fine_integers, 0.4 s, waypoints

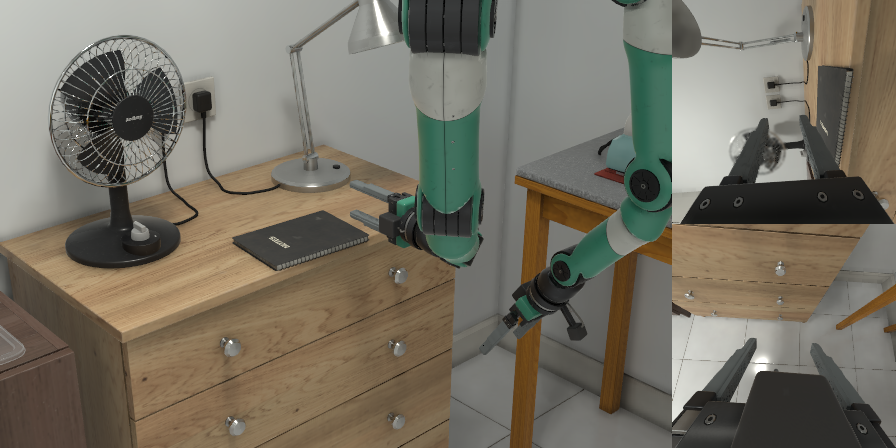R 210 -200 655, 57 0 -82, -3 -100 -2, 80. L 417 -33 912, 100 -1 0, 0 0 -100, 45. Camera -823 1084 1613, 69 -60 -41, -66 -75 -1
20988,-19980,65465,-29898,459,-9303,8000,41707,-3288,91152,-12050,12193,-12141,4500

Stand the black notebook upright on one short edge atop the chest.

21014,-19981,60065,-29895,458,-9305,8000,41721,-3294,85820,-12051,12193,-12145,4500
